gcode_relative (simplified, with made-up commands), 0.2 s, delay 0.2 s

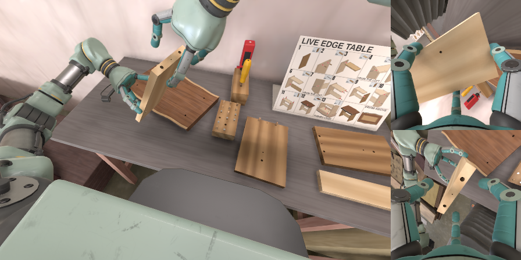R 405 157 1210, 15 55 -82, -21 -79 -57, 92, tips 0 -54 147, 47 27 146, -47 27 147. L 439 285 1012, -23 -84 -50, 13 48 -87, 130, tips 0 71 148, 63 -36 147, -66 -36 147. Base. Head 16 55. Camera 96 22 1417, 55 15 -82, 27 -96 0

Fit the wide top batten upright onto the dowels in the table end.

T1 G91 G1 X3.6 Y12.5 Z-11.7 A0.0 B0.0 C0.0 S92.7
T2 G91 G1 X0.0 Y0.0 Z0.0 A0.0 B0.0 C0.0 S114.5
T2 M100 (thumb) 0.0 1.0 0.0
T2 M100 (index) -0.1 -1.0 0.0
T2 M100 (middle) 0.9 -1.1 0.9
